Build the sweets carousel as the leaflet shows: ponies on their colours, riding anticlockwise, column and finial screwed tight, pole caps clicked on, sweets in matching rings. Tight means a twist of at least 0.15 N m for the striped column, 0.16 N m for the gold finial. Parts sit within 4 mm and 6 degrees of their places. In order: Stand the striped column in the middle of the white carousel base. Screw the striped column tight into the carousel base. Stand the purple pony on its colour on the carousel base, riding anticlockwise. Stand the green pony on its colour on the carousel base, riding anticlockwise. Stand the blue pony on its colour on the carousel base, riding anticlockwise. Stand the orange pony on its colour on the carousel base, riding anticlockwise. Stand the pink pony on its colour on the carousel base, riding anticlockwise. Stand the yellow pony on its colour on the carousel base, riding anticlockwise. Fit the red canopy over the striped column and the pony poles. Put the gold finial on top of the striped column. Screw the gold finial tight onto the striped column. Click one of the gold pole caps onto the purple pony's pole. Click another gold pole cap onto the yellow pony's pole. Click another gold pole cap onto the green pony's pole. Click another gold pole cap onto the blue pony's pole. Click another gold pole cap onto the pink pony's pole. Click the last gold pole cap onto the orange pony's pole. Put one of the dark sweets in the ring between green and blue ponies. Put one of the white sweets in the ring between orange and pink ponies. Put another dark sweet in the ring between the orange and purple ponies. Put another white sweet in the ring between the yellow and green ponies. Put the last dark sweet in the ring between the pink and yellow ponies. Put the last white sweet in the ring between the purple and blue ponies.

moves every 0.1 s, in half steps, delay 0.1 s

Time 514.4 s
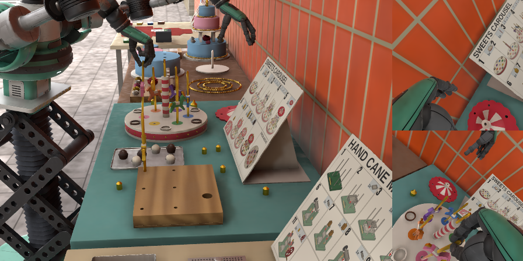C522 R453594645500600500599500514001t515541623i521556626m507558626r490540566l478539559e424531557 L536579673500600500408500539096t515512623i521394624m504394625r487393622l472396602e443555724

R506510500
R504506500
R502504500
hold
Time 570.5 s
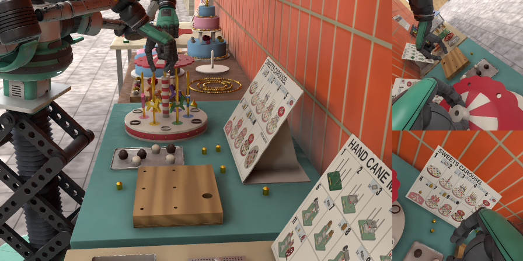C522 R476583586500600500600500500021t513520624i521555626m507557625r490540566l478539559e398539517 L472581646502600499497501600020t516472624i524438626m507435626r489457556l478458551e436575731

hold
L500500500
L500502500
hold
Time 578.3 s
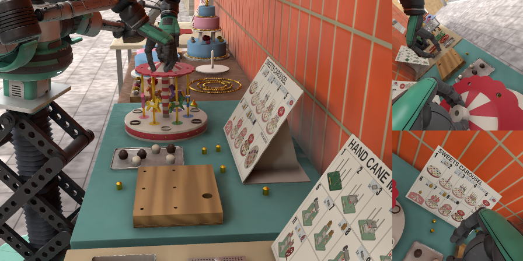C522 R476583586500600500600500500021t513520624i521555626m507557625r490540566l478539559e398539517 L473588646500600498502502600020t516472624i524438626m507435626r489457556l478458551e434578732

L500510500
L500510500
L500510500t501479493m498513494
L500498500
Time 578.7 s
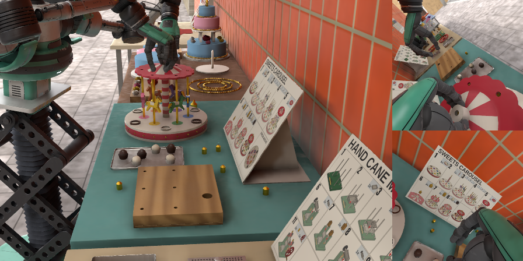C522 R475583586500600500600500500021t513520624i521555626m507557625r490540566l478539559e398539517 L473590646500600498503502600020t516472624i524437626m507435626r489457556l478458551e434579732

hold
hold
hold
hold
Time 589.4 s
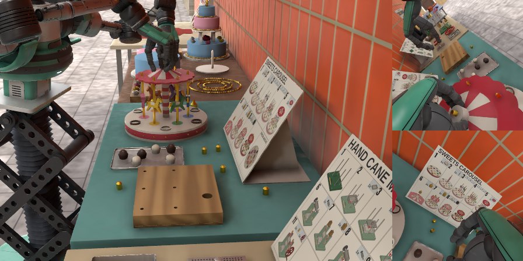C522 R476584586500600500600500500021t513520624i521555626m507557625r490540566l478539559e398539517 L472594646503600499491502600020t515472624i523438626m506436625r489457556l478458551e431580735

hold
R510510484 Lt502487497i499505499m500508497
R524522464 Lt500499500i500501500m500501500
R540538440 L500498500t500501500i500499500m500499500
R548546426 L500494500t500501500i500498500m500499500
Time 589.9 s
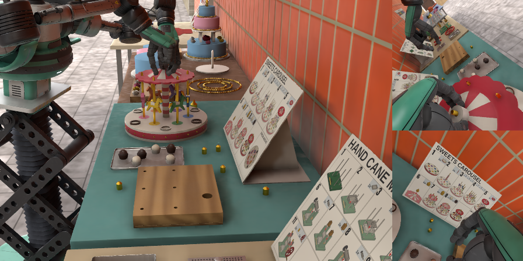C522 R479586581500600500600500500021t513520624i521555626m507557625r490540566l478539559e397541516 L472594646503600499491502600022t514473625i523437626m506435626r489457556l478458551e431580735

R552550418 L500478500t500501500i500498500m500498500
R550548422 L500458502t500502500i500497500m500498500
R540538440 L502438506t500508499i500490499m500492499r500502503l501502502
R526524460e500508498 L508430516500498500500t501513499i500486499m500487499r500501503l500501503
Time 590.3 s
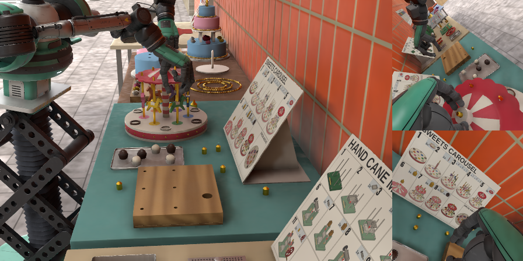C522 R489596566500600500600500500021t513520624i521555626m507557625r490540566l478539559e396547514 L472589646503600499491502600027t514475625i523434626m506432626r489457556l478458551e432579734

R512510480e496498498 L522460546500494500500t501510500i500487500m500489500r500502507l501502506
R504502494 L536504576500492500500i500493500r500501504l500500504
L544536596500490502500l500501502
L546548598500490502500r500500502l500500502
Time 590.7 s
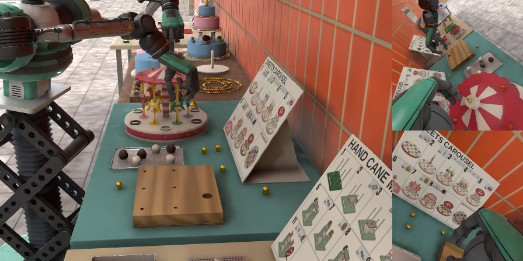C522 R491598562500600500600500500021t513520624i521555626m507557625r490540566l478539559e395548514 L478583656503600499487502599051t515486624i523420625m506420625r490459562l478460556e431576737

L546552596502490502500
L546554592502492500500r500500502
L542560588502492500500r500500502l501500501
L540568584502492500500
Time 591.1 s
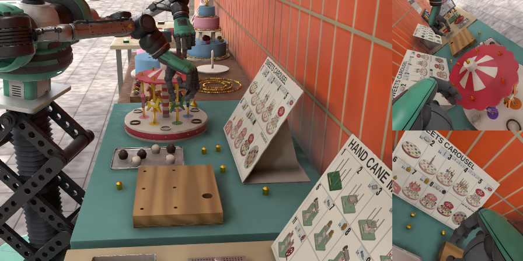C522 R491598562500600500600500500021t513520624i521555626m507557625r490540566l478539559e396547514 L487594676502600499481501598051t515486624i523420625m506420626r490459564l478460558e421575744

L536578576502490500500
L532586566500490500500r500501501l500501501e478498512
L526596556500490500500e480502510
L522602544500492500500e486512504
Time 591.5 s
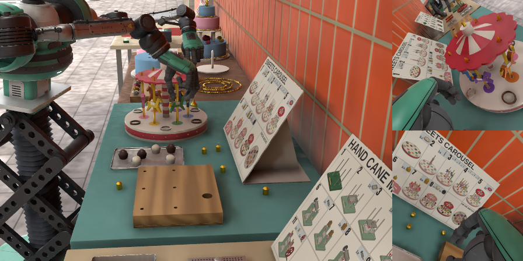C522 R491598562500600500600500500021t513520624i521555626m507557625r490540566l478539559e395547514 L493608689501600499475501597051t515486624i523420625m506420626r490459565l479460559e416575748

L514608532502492500500
L510602520502492500500
L504580510502494500500
L502552502500496500500
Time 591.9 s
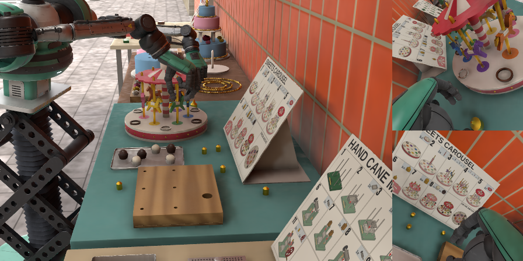C522 R491598562500600500600500500021t513520624i521555626m507557625r490540566l478539559e396547514 L497629696500600500470500595051t515486624i523420625m506420626r490460566l478461560e414578748

L500524500
hold
L500500500
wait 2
L502514504t500494500i500505500m500506500
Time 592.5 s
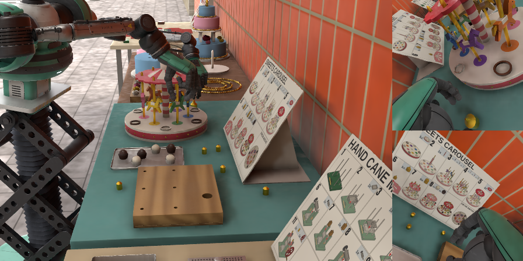C522 R491598562500600500600500500021t513520624i521555626m507557625r490540566l478539559e396547514 L497636696500600500468500595051t515486624i523420625m506420626r490460566l478461560e414581747

L502530510t500489500i500511500m500512500
L502548510t500488500i500512500m500512500
L502550506t500489500i500512500m500512500
L502546504t500491500i500505500m500506500
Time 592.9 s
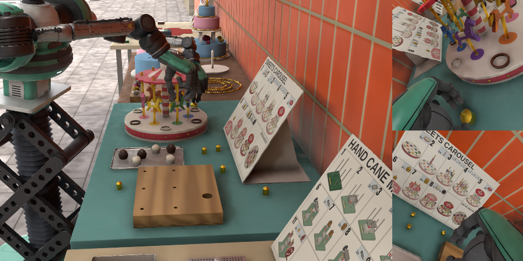C522 R491598562500600500600500500021t513520624i521555626m507557625r490540566l478539559e396547514 L498641698500600500468500595033t515477625i523430625m506430626r490460566l478461560e414583746

L500532502t500497500i500505500m500505500
L500518500t500500499i500501499m500501499
Lt501487496i499508498m500507497r500500499l501499499
L500502500t503473490i498513495m500512494r500500497l501500497
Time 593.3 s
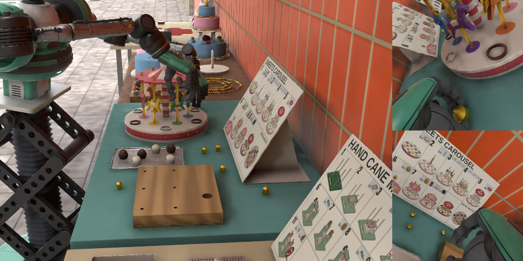C522 R491598562500600500600500500021t513520624i521555626m507557625r490540566l478539559e396547514 L498648698500600500468500595023t515473625i524435626m506436626r490460566l478461560e414586745

Lt504465485i498517494m499515493
Li498518494m499515493r500500497l501500497
Lt504468486r500500497l501499497
Lt503470487
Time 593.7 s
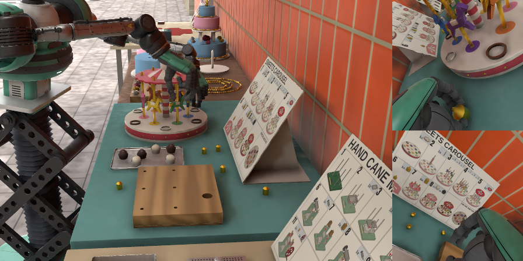C522 R491598562500600500600500500021t513520624i521555626m507557625r490540566l478539559e396547514 L498649698500600500468500595018t515469623i525436625m505437625r490460563l479461556e414586745

L500488500t503474489i497516494m500514494r500500497l500500498
L500468500t502476491i497515495m500512495r500499497l500500498
L500438498t502478492i497514495m501511495l500500498
L498410494500502500500t502480493i497513496m501510496r500499498l500499498
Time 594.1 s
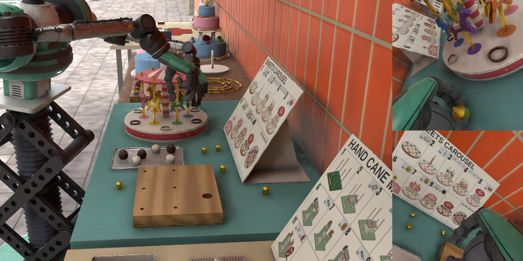C522 R491598562500600500600500500021t513520624i521555626m507557625r490540566l478539559e396547514 L498645698500600500468500595018t515469623i525436625m505437625r490460559l479460553e414585745

L494392488500506500500t502481494i497512496r500499498
L490384480500506500500t502481494m500509496l500499499e504462510
L484386468500506500500t502482494r500499499l500499499e504466508
L480388458500506502500i498511496r500499499e508474502
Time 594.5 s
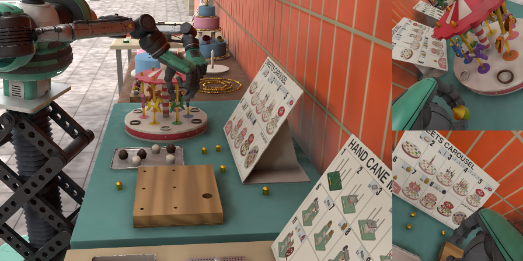C522 R491598562500600500600500500021t513520624i521555626m507557625r490540566l478539559e396547514 L497626696501600500471500596019t515470624i524436625m506437625r490459557l478459552e414578748

L474396448500506502500
L470402438500506502500t502480493i498512496r500499499
L466410428500506500500t503478493i497513496m499510496
L464416420500508500500t503477492i497514496m499511496
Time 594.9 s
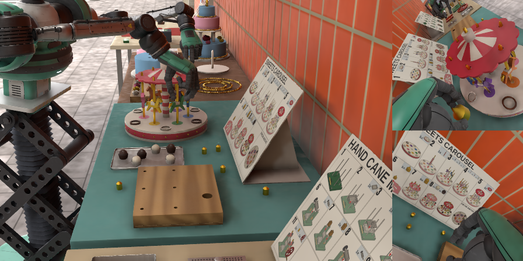C522 R491598562500600500600500500021t513520624i521555626m507557625r490540566l478539559e396547514 L491603684501600500475500597019t515470623i525436625m506437625r490458556l478459551e416574748

L462424416
L460428412498506502500
L460428412498506500500t502478492
L460428410500508500500t502479493i498513495m500510496
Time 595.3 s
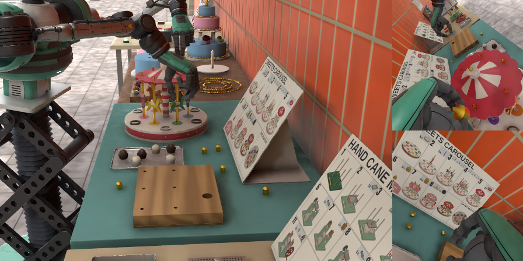C522 R491598562500600500600500500021t513520624i521555626m507557625r490540566l478539559e396547514 L483587667500600500479500598018t516470624i524436625m505438625r490457556l478459551e423575743

L458436412500506500500t502481494i498513496m500509496
L458450412500506500500i498512496e552490452
L468478430t501482494m500508496
L482510460498504500500m500508497
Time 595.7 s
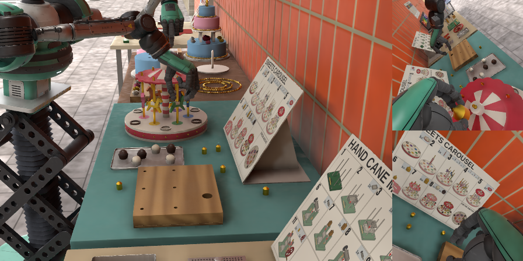C522 R491598562500600500600500500021t513520624i521555626m507557625r490540566l478539559e396547514 L476577652501600500483500599019t516470624i524436625m505438625r490457556l478459551e434574733

L494524488
L498518500
hold
hold
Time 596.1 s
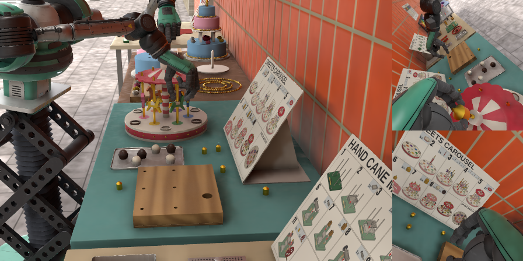C522 R491598562500600500600500500021t513520624i521555626m507557625r490540566l478539559e396547514 L474579647501600500485500599019t516470624i524436625m505438625r490457556l478459551e436575731

hold
L500502500
L498506502
L498510502
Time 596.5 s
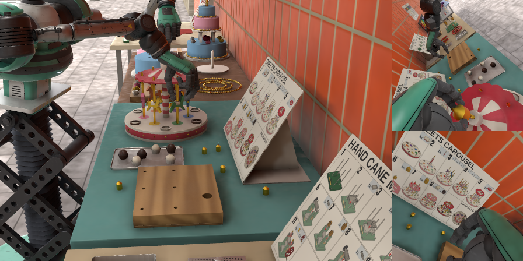C522 R491598562500600500600500500021t513520624i521555626m507557625r490540566l478539559e396547514 L474579646501600500485501599019t516470624i524436625m505438625r490457556l478459551e436575732

L498512500
L498512498
L498512498
L498512500
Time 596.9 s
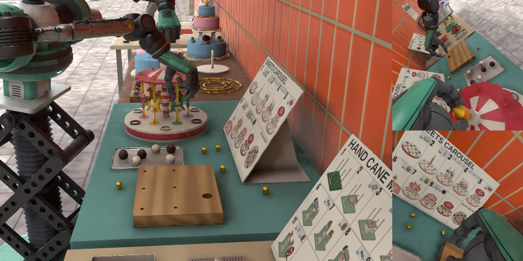C522 R491598562500600500600500500021t513520624i521555626m507557625r490540566l478539559e396547514 L473582646501600500485501599019t516470624i524436625m505438625r490457556l478459551e435576732

L498512500
L498512500
L500512500
L500510500
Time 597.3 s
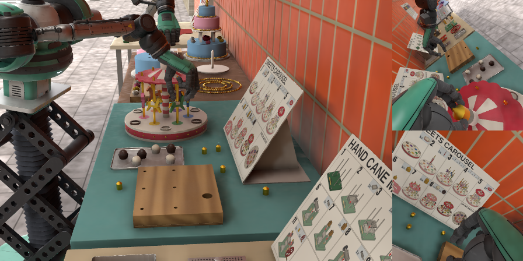C522 R491598562500600500600500500021t513520624i521555626m507557625r490540566l478539559e396547514 L473585646501600500485500599019t516470624i524436625m505438625r490457556l478459551e434577733

L500510500
L500510500
L500512500
L500512500
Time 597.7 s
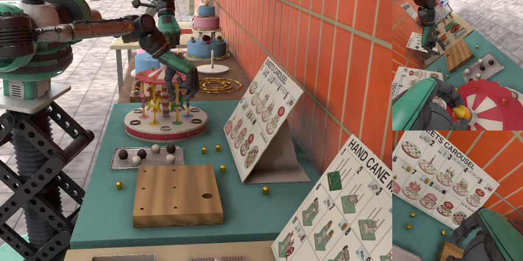C522 R491598562500600500600500500021t513520624i521555626m507557625r490540566l478539559e396547514 L473587646501600500485501599019t516470624i524436625m505438625r490457556l478459551e433578733

L498512500i497513495
L500500500t501480494
L500498502
hold
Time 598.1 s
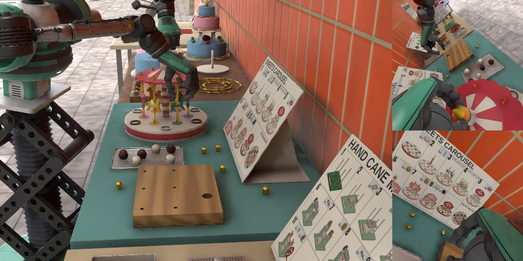C522 R491598562500600500600500500021t513520624i521555626m507557625r490540566l478539559e396547514 L473588646501600499485501599019t515471624i523436625m505438625r490457556l478459551e433578734

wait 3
Lt502479493m501509496
L500500500
hold
hold
L498500500502514502500t502476491i498515495m500510496
L498500500502532504500t502474490i498516495m500511495
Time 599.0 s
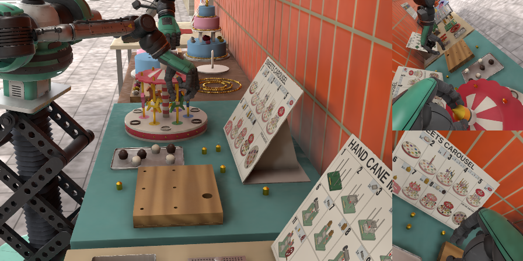C522 R491598562500600500600500500021t513520624i521555626m507557625r490540566l478539559e396547514 L473588646501600499485501599019t516471624i523436625m506438625r490457556l478459551e433578734

L500500498502560504500t502473490
L500500498502584502500
L498500498502598500500
L498500498500598500500e546488434
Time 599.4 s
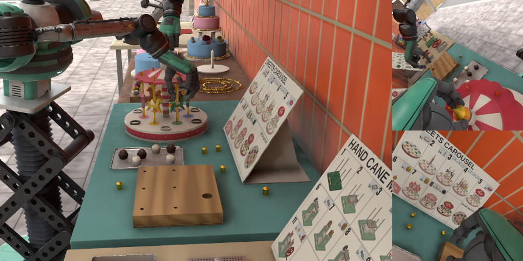C522 R491598562500600500600500500021t513520624i521555626m507557625r490540566l478539559e396547514 L473588646499600500513500599019t516471624i524436625m506438625r490457556l478459551e438580727

L498498500500576502500e534474456
L498498500500552502500e522468476
L498498500500536500500e514470486
L498498500500532500500e512470488
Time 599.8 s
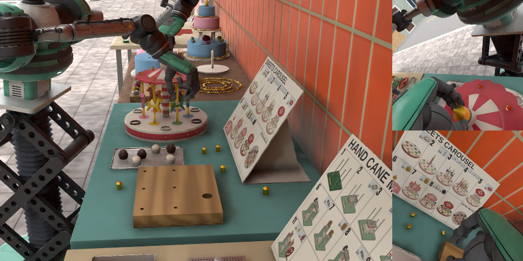C522 R491599562500600500600500500021t513520624i521555626m507557625r490540566l478539559e396548514 L473588646499600500569501573019t515471624i524436625m506438625r490457556l478459551e445576717

L498498500502532500500e512470486
L498498500502536500500e514468484
L498500500500556500500e518454474
L498500500500576500500e522430464
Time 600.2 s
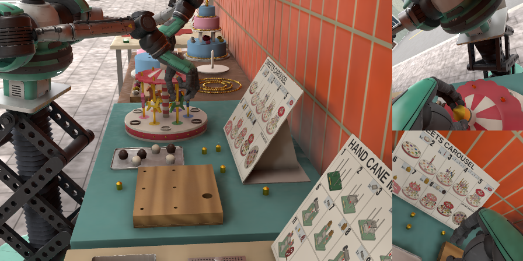C522 R491598562500600500600500500021t513520624i521555626m507557625r490540566l478539559e396547514 L473588645499600501584500554019t515471624i524436625m506438625r490457556l478459551e448570714

L498500498500588500500e518396460
L498500498500588500500e506376462
L498500502498590500500e498366452
L498500502498594502500e486372442
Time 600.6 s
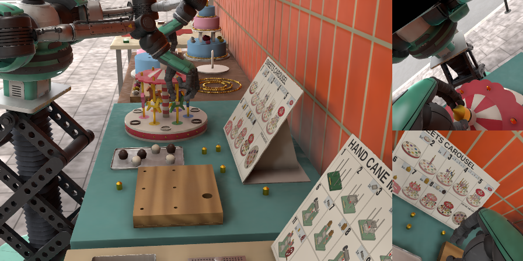C522 R491598562500600500600500500021t513520624i521555626m507557625r490540566l478539559e396547514 L473588645500600501600500501019t516471624i524436625m506438625r490457556l478459551e451552707

L498500502500594502500e482396440
L498500502500584502500e482428452
L498498502500562500500e486456472
L498498502500532500500
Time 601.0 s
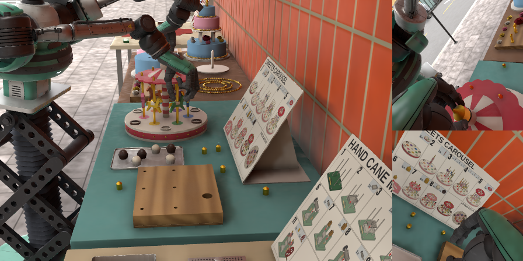C522 R491599562500600500600500500021t513520624i521555626m507557625r490540566l478539559e396548514 L472588645499600501585501448019t516471624i524437625m506438625r490457556l478459551e448531696

hold
hold
hold
L498500502500496500500t501486496i498508498m500505498
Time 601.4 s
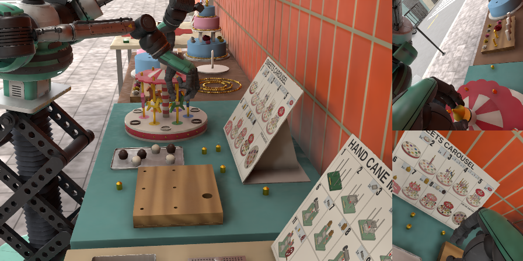C522 R491598562500600500600500500021t513520624i521555626m507557625r490540566l478539559e396547514 L472588645499600501572501431019t515471624i524437625m506438625r490457556l478459551e447528695

L498500502500490500500t500501500i500501500m500501500
L498498502500476498500i500499500m500499500
L500500500500458498500t500501500i500498500m500498500
L500500500500432498500t501501500i500497500m500497500e498504522
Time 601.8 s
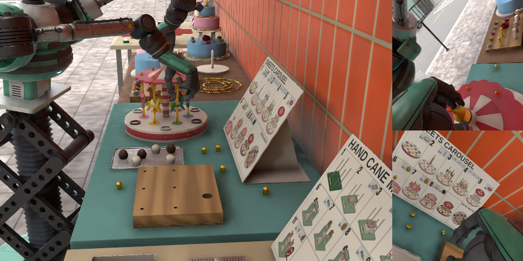C522 R491598562500600500600500500021t513520624i521555626m507557625r490540566l478539559e396547514 L472588645500600501580501440023t515474624i524436625m506437625r490457556l478459551e447529695

L502500500500408500500t501501500i500497500m500497500
L502498502500392500500t501503500i500496500m500494500r500500503l500500502e488502554
L502500502500390500500r500501504l500501503e488520572
L500500502500390498500r500502507l501502506e484534588
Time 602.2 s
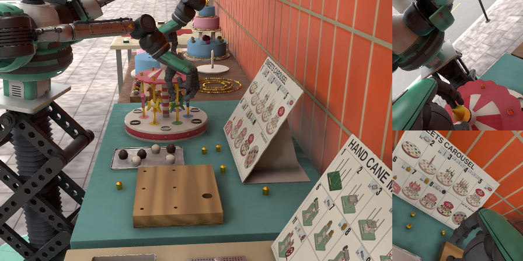C522 R491598562500600500600500500021t513520624i521555626m507557625r490540566l478539559e396547514 L473588645500600501599500489027t515475624i524432625m506434625r490457556l478459551e446530702

L500500500500390500500e476544598
L500498502500388500500r500500504l500500503
L502498502500388498500r500500502l500500502
L500500502500390498500r500500502l500500502e440500584
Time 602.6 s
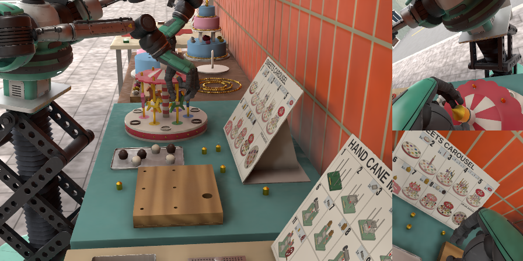C522 R491598562500600500600500500021t513520624i521555626m507557625r490540566l478539559e395547514 L473588646499600502574499567032t515477624i524430625m506430625r490459564l478460557e442536719

L498500502500390498500t500499500e438510580
L498498502500390498500r500500502
L500498500498390498500
L498498500498394498500e444486542
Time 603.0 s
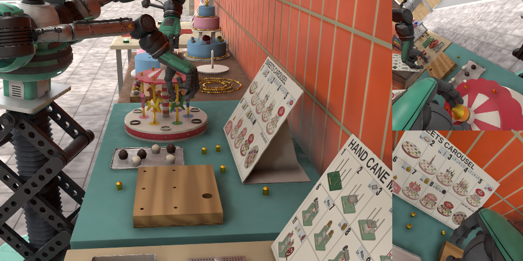C522 R491598562500600500600500500021t513520624i521555626m507557625r490540566l478539559e396548514 L473588646499600502507498600031t516476624i524430625m506430625r490459566l479461559e430538735

L496498500500398498500
L496496500502404498500
L498500500502406498500e490494504
L498500500502404498500e510504494
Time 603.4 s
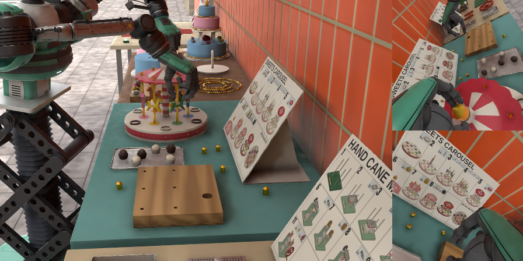C522 R491598562500600500600500500021t513520624i521555626m507557625r490540566l478539559e396547514 L473588647498600501442498581031t516476624i524430625m506430625r490459566l479461559e421534741

L500500502502398498500
L500498502502394496500
L500498500504390496500
L498498498504390498500e544428406
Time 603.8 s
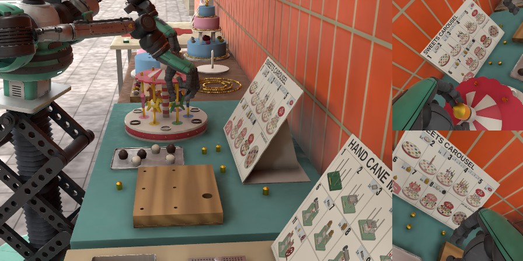C522 R491598562500600500600500500021t513520624i521555626m507557625r490540566l478539559e396547514 L473588647499600500403499524031t516476624i524430625m506430625r490459566l479461559e424531737

L498498498504390498500
L498498500504396498500e536446396
L498498500504410498500
L500498500504434500500
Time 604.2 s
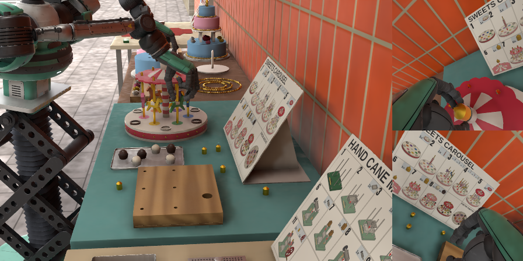C522 R491599562500600500600500500021t513520624i521555626m507557625r490540566l478539559e396547514 L472588647500600500412499453031t516476624i524430625m506430625r490459566l479461559e432519719

L500498500504466500500
L498500500502488500500
hold
hold
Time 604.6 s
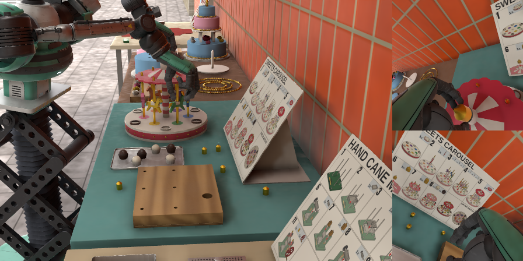C522 R491598562500600500600500500021t513520624i521555626m507557625r490540566l478539559e396547514 L472588646500600501424500435031t516476624i524430625m506430625r490459566l479461559e435516710

L500500498500502500500t499498500i500502500m500502500
L500500494500504500500t499495500i500505500m500504500
L500500494500506502500m500504500
L500498498500510502500t500495500i500505500m500504500
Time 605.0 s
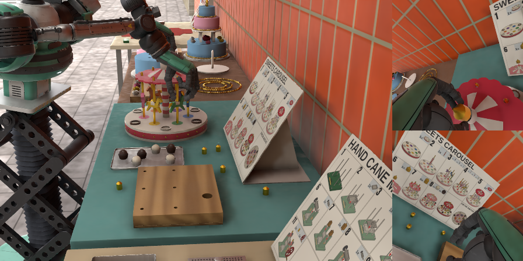C522 R491598562500600500600500500021t513520624i521555626m507557625r490540566l478539559e396547514 L472588646500600501423500436026t515473624i524432625m506433625r490459566l479461559e435516710

L500498500500520500500t500496500i500499500m500504500
L498500500500536500500t500501500m500505500e488504532
L500500500498566500500t501494498i499505499m500502499r500500499
L500500502498592502500t501483495i499511498m500507497r500500497l500500498e468534590
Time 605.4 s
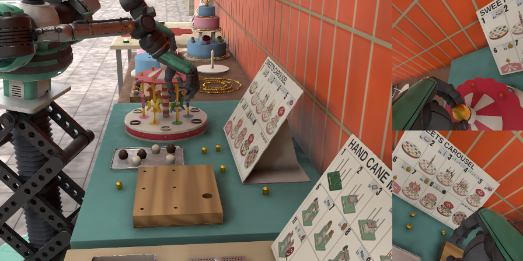C522 R491598562500600500600500500021t513520624i521555626m507557625r490540566l478539559e396547514 L472588646499600501413500451023t515472625i524432626m506436626r490459566l479461559e434517713

L500500502496606502500t502477492i498513496m500509495
L500500500496610500500t502476491i498513496m499510495r500500497l501500497
L500500498496610500500t502474490i498515495m499511495r500500497e458568586
L500498498498610500500t502473489m499512495l501499498
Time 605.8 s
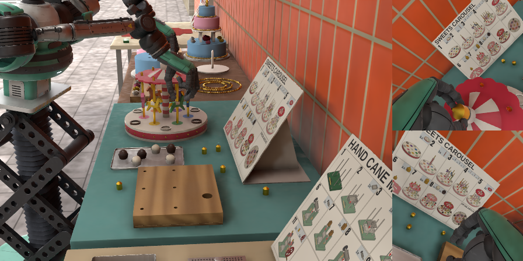C522 R491598562500600500600500500021t513520624i521555626m507557625r490540566l478539559e396547514 L473588646499600501402499521018t515469624i524435625m506437624r491459563l479460557e428527731

L500498496498606500500r499500497l500499498
L502498496498604500500l500500498
L502498496498602500500t504474489r500500497l500500498e510548510
L502498496498604500500
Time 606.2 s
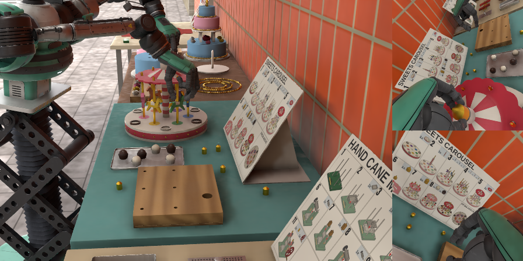C522 R491598562500600500600500500021t513520624i521555626m507557625r490540566l478539559e396547514 L473588646499600502441498581018t513469624i524435625m505437624r490459560l479460554e423538742

L500498496498606502500r500499497l500499498
L500498494498610502500
L498498494498610502500
L498498494498612502500
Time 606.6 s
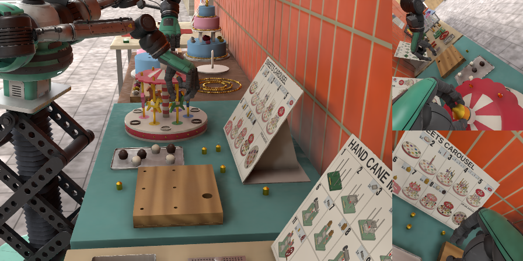C522 R491598562500600500600500500021t513520624i521555626m507557625r490540566l478539559e396547514 L473588646500600501500499600018t515469624i524436625m505438624r490459557l478459552e429544738

L498498496500612502500m500510496r500499499l500499499
L496496496500612502500e564498414
L496496496500612502500
L496496496500612502500e548488408
